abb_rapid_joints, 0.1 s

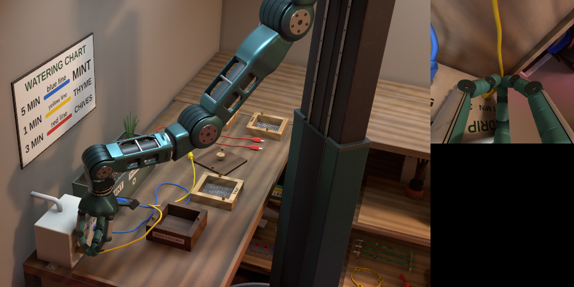R joints -6 35 54 -15 -96 -53, 590 69 56, 26 31 -91, 45 80 40, 0, tips 0 -12 154, 6 3 152, -5 3 153. Torso joints 755. Base. Camera 840 1216 1042, -38 -78 -50, -91 41 6
MoveAbsJ [-5.9,35.2,54.4,-15.1,-96.5,-53.0], vmax, fine, tool0;
g_MoveTo 0.0;
Set_thumb [0.0,-11.6,153.6];
Set_index [5.6,3.2,152.3];
Set_middle [-4.8,2.7,153.1];
Set_torso [755.3];
Set_base [0.0,0.0,0.0];

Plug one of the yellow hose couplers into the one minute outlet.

MoveAbsJ [-5.1,36.2,52.8,-15.9,-95.0,-52.5], vmax, fine, tool0;
g_MoveTo 25.1;
Set_thumb [0.0,13.2,138.7];
Set_index [-20.5,-11.8,131.3];
Set_middle [22.6,-12.9,130.3];
